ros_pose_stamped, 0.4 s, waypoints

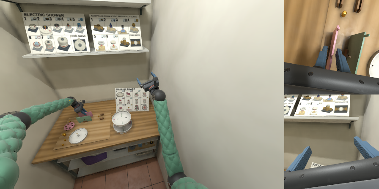R 816 48 1395, 85 48 24, 42 -87 26, 110. L 840 714 902, 10 -35 -93, -96 -29 0, 23. Base. Camera 153 16 1714, 80 6 -59, 8 -100 0
right_pose: {position: {x: 0.8161, y: 0.0475, z: 1.3950}, orientation: {x: -0.569, y: -0.237, z: -0.782, w: 0.093}}
right_gripper: {position: 0.1100}
left_pose: {position: {x: 0.8404, y: 0.7143, z: 0.9022}, orientation: {x: 0.788, y: -0.587, z: 0.149, w: 0.112}}
left_gripper: {position: 0.0227}
base: {forward: 0.0000, left: 0.0000, turn_left: 0.000}

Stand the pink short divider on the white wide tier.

right_pose: {position: {x: 0.8159, y: 0.0474, z: 1.3951}, orientation: {x: -0.570, y: -0.237, z: -0.781, w: 0.093}}
left_pose: {position: {x: 0.8402, y: 0.7145, z: 0.8962}, orientation: {x: 0.788, y: -0.587, z: 0.148, w: 0.110}}
base: {forward: 0.0000, left: 0.0001, turn_left: 0.000}
